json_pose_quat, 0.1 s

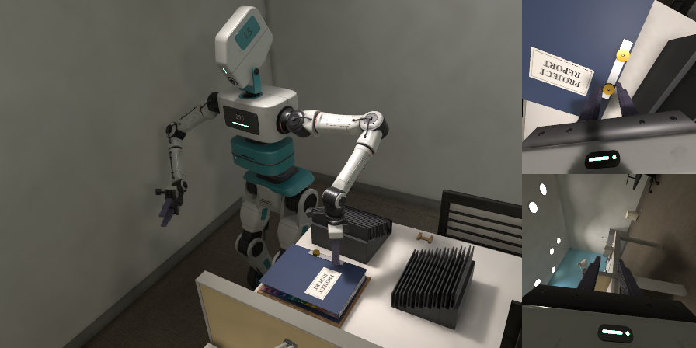R 523 -156 849, 80 60 0, 4 -5 -100, 40. L 273 551 821, 0 0 -100, -79 -62 0, 34. Base. Camera 1268 1259 1891, -60 -63 -50, -68 73 -11
{"right": {"position": [0.523, -0.156, 0.849], "rotation": [0.621, -0.643, 0.297, -0.337], "gripper": 0.040}, "left": {"position": [0.273, 0.551, 0.821], "rotation": [0.000, -0.899, 0.438, 0.001], "gripper": 0.034}, "base": [0.000, 0.000, 0.000]}

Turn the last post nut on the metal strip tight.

{"left": {"position": [0.273, 0.551, 0.822], "rotation": [0.000, -0.977, 0.214, -0.001]}}
